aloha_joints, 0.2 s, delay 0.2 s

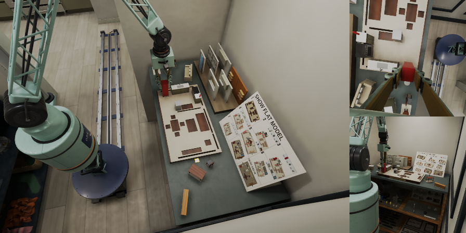R joints -14 34 117 -1 29 110, 680 153 129, 0 -1 -100, -100 8 0, 39. Torso joints 176. Base. Camera 540 -605 949, 14 52 -84, 96 -28 -1
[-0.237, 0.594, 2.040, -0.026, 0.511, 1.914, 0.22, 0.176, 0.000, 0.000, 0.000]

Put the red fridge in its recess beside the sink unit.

[-0.237, 0.603, 2.044, -0.024, 0.498, 1.912, 0.17, 0.176, 0.000, 0.000, 0.000]
